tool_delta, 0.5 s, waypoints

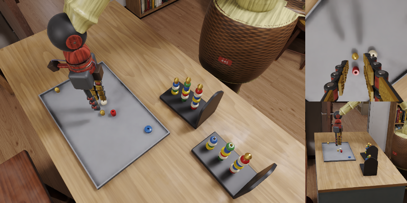R -186 578 387, 1 100 1, 5 -1 100, 30. Base. Camera 668, 0 83 55, 100 0 0

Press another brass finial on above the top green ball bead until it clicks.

R502501508500501500500 B500500500
